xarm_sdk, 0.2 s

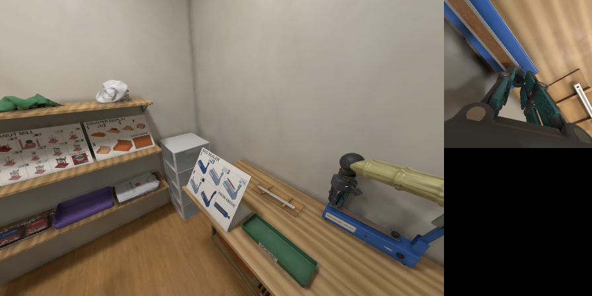R 913 -178 117, 4 -2 -100, -29 96 -3, 21. Camera 130 45 687, 78 45 -43, 50 -87 0
arm.set_servo_cartesian([913.1, -178.2, 116.6, -178.3, 2.1, -162.8])
arm.set_gripper_position(160)

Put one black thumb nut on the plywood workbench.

arm.set_servo_cartesian([911.1, -178.9, 129.1, -178.4, 2.1, -164.3])
arm.set_gripper_position(111)
